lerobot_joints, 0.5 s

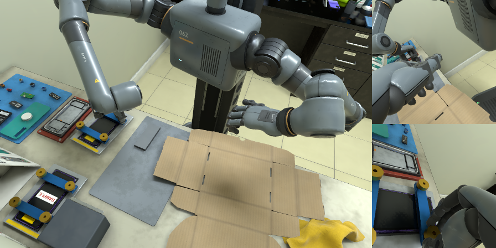R joints 106 49 -108 101 -70 100 1, 416 -131 872, -1 -1 -100, -46 -89 1, 17, tips 17 30 123, 25 63 124, 6 64 124, -13 42 57. L joints -12 67 45 134 137 -103 -30, 297 288 1003, -20 -11 -97, -12 99 -9, 0, tips 67 -95 79, 27 -81 105, 6 -85 111, -16 -79 106. Torso joints 545. Camera 755 349 1516, -55 -33 -77, -57 82 5
{"right_j1.pos": 106.3, "right_j2.pos": 49.0, "right_j3.pos": -108.3, "right_j4.pos": 101.3, "right_j5.pos": -69.6, "right_j6.pos": 100.1, "right_j7.pos": 0.9, "right_grip.pos": 18, "right_thumb_x.pos": 16.6, "right_thumb_y.pos": 30.1, "right_thumb_z.pos": 123.0, "right_index_x.pos": 25.0, "right_index_y.pos": 63.3, "right_index_z.pos": 124.0, "right_middle_x.pos": 5.6, "right_middle_y.pos": 64.5, "right_middle_z.pos": 124.4, "right_ring_x.pos": -13.5, "right_ring_y.pos": 41.9, "right_ring_z.pos": 56.9, "left_j1.pos": -12.1, "left_j2.pos": 67.4, "left_j3.pos": 45.4, "left_j4.pos": 133.8, "left_j5.pos": 136.6, "left_j6.pos": -103.4, "left_j7.pos": -29.9, "left_grip.pos": 0, "left_thumb_x.pos": 67.2, "left_thumb_y.pos": -94.8, "left_thumb_z.pos": 79.5, "left_index_x.pos": 27.2, "left_index_y.pos": -81.1, "left_index_z.pos": 104.8, "left_middle_x.pos": 5.6, "left_middle_y.pos": -84.7, "left_middle_z.pos": 111.2, "left_ring_x.pos": -15.8, "left_ring_y.pos": -78.9, "left_ring_z.pos": 105.9, "t1.pos": 545.3}

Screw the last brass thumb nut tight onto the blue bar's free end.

{"right_j1.pos": 98.5, "right_j2.pos": 60.5, "right_j3.pos": -109.4, "right_j4.pos": 96.0, "right_j5.pos": -44.5, "right_j6.pos": 88.3, "right_j7.pos": 44.3, "right_grip.pos": 3, "right_thumb_x.pos": 18.8, "right_thumb_y.pos": 49.5, "right_thumb_z.pos": 116.3, "right_index_x.pos": 25.0, "right_index_y.pos": 56.8, "right_index_z.pos": 122.0, "right_middle_x.pos": 5.6, "right_middle_y.pos": 55.1, "right_middle_z.pos": 121.2, "right_ring_x.pos": -13.3, "right_ring_y.pos": 41.9, "right_ring_z.pos": 56.8, "left_j1.pos": -12.2, "left_j2.pos": 67.3, "left_j3.pos": 45.5, "left_j4.pos": 133.9, "left_j5.pos": 136.6, "left_j6.pos": -103.4, "left_j7.pos": -29.9, "left_grip.pos": 0, "left_thumb_x.pos": 66.6, "left_thumb_y.pos": -95.1, "left_thumb_z.pos": 79.3, "left_index_x.pos": 27.7, "left_index_y.pos": -80.7, "left_index_z.pos": 105.2, "left_middle_x.pos": 5.6, "left_middle_y.pos": -84.9, "left_middle_z.pos": 111.2, "left_ring_x.pos": -15.8, "left_ring_y.pos": -79.0, "left_ring_z.pos": 105.2, "t1.pos": 545.7}
